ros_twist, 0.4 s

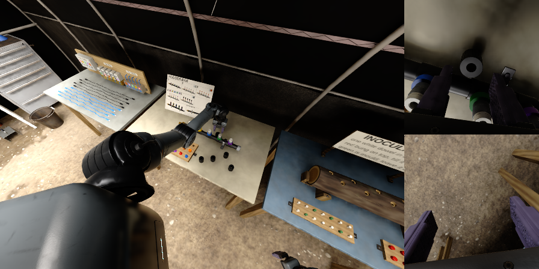R 469 -163 925, 0 0 -100, 0 100 0, 94. L 474 621 905, -1 0 -100, 82 -57 -1, 48. Base. Head 73 55. Camera 181 69 1719, 16 55 -82, 96 -29 0

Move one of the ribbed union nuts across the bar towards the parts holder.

right_twist: {linear: {x: 0.000, y: 0.000, z: 0.000}, angular: {x: 0.00, y: 0.00, z: 0.00}}
right_gripper: {position: 0.094}
left_twist: {linear: {x: -0.001, y: 0.000, z: -0.031}, angular: {x: -0.01, y: 0.00, z: -0.16}}
left_gripper: {position: 0.048}
cmd_vel: {linear: {x: 0.000, y: 0.000}, angular: {z: 0.000}}
head: {pan: 0.00, tilt: 0.00}
